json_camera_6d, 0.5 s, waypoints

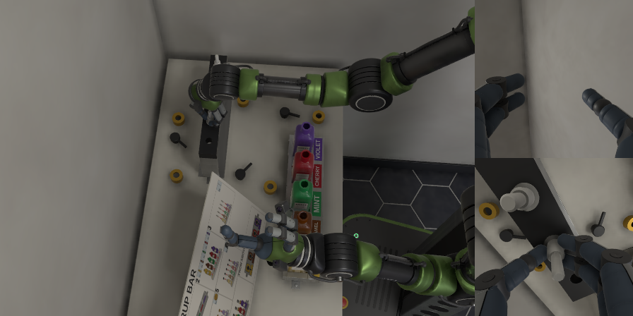R -78 -114 1543, 6 44 90, 88 41 -26, 9, tips 0 -14 145, 12 13 147, -12 11 146. L 20 115 889, -48 -37 -79, -88 18 45, 63, tips 0 41 146, 12 -40 147, -12 -40 146. Base. Camera 1548, -1 -41 -91
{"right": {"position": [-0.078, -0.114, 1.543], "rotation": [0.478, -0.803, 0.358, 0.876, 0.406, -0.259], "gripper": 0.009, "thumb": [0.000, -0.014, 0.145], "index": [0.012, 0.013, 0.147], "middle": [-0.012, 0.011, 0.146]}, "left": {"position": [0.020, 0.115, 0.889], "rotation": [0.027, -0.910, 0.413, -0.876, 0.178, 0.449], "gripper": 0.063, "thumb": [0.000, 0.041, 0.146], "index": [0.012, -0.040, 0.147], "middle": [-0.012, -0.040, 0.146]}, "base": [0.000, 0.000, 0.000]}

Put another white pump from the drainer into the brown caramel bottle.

{"right": {"position": [-0.079, -0.130, 1.507], "rotation": [0.470, -0.806, 0.360, 0.880, 0.400, -0.255], "gripper": 0.000, "thumb": [0.000, -0.007, 0.143], "index": [0.012, 0.005, 0.144], "middle": [-0.012, 0.005, 0.144]}, "left": {"position": [0.020, 0.115, 0.889], "rotation": [0.027, -0.910, 0.413, -0.876, 0.178, 0.449], "gripper": 0.063, "thumb": [0.000, 0.040, 0.145], "index": [0.012, -0.040, 0.147], "middle": [-0.012, -0.039, 0.146]}, "base": [0.000, 0.000, 0.000]}
